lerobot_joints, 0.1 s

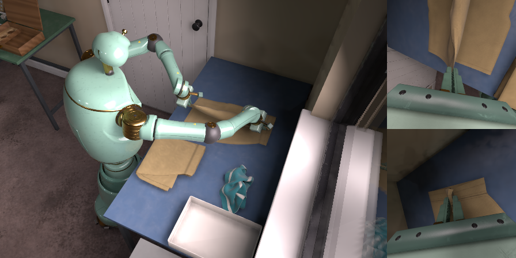R joints 89 37 -100 53 -115 47 -106, 731 -362 76, 58 -2 -82, -72 -49 -50, 8. L joints 109 -9 -105 92 117 -111 81, 437 -63 156, 36 24 -90, -75 -51 -43, 3. Torso joints 299. Base. Camera -141 -1058 1338, 33 54 -77, 85 -52 0
{"right_j1.pos": 89.4, "right_j2.pos": 37.0, "right_j3.pos": -99.9, "right_j4.pos": 53.1, "right_j5.pos": -115.2, "right_j6.pos": 46.8, "right_j7.pos": -105.5, "right_grip.pos": 8, "left_j1.pos": 108.6, "left_j2.pos": -8.7, "left_j3.pos": -104.8, "left_j4.pos": 92.5, "left_j5.pos": 117.0, "left_j6.pos": -111.1, "left_j7.pos": 81.4, "left_grip.pos": 2, "t1.pos": 298.9, "forward.pos": 0.0, "left.pos": 0.0, "turn_left.pos": 0.0}

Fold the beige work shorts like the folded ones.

{"right_j1.pos": 88.8, "right_j2.pos": 37.1, "right_j3.pos": -99.9, "right_j4.pos": 53.0, "right_j5.pos": -115.4, "right_j6.pos": 46.2, "right_j7.pos": -105.2, "right_grip.pos": 4, "left_j1.pos": 107.3, "left_j2.pos": -11.0, "left_j3.pos": -106.5, "left_j4.pos": 92.4, "left_j5.pos": 115.8, "left_j6.pos": -110.3, "left_j7.pos": 83.5, "left_grip.pos": 5, "t1.pos": 298.9, "forward.pos": -0.1, "left.pos": -0.1, "turn_left.pos": 0.0}
